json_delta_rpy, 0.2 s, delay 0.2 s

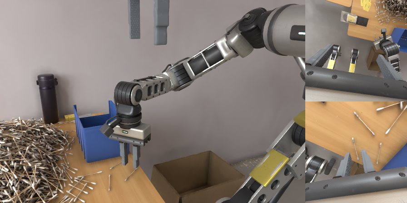R 442 -253 45, 0 0 -100, 67 -74 0, 26. L 466 -65 419, 0 0 -100, 0 -100 0, 110. Camera 644 377 453, -37 -87 -32, -92 40 0

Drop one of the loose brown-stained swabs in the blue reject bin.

{"right": {"position": {"x": 0.2, "y": 0.8, "z": -17.6}}}
